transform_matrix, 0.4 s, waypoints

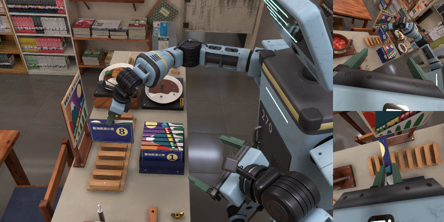R 646 -207 241, 43 -5 -90, -12 -99 0, 19. L 361 215 478, 45 -79 -42, -68 -60 41, 110. Base. Camera 506 628 977, -8 -76 -64, -100 8 2
right matrix: 0.897 -0.117 0.427 0.646 -0.106 -0.993 -0.050 -0.207 0.429 0.000 -0.903 0.241; gripper: 0.019
left matrix: 0.576 -0.685 0.446 0.361 -0.107 -0.604 -0.790 0.215 0.810 0.407 -0.421 0.478; gripper: 0.110
base: 0.000 0.000 0.000

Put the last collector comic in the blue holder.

right matrix: 0.897 -0.118 0.425 0.519 -0.107 -0.993 -0.049 -0.280 0.428 -0.001 -0.904 0.256; gripper: 0.000
left matrix: 0.576 -0.685 0.447 0.360 -0.107 -0.605 -0.789 0.215 0.810 0.407 -0.422 0.478
